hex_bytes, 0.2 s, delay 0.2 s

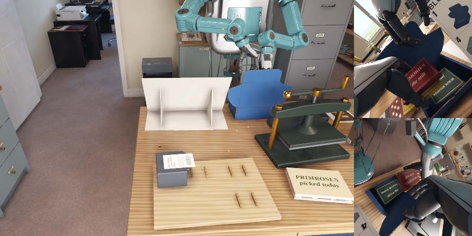R 339 499 1240, -14 96 -23, 96 19 22, 38, tips 15 20 124, 21 74 126, 4 74 125. L 447 571 1287, 0 100 0, 5 0 100, 83, tips 15 4 125, 21 -94 126, 3 -95 127. Base. Camera 755, 0 53 85, 100 1 0

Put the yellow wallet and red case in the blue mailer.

7D276082B8227EC6599968008008008008008008008008008747F78748048027AC49F800800800800800800800800800800800800
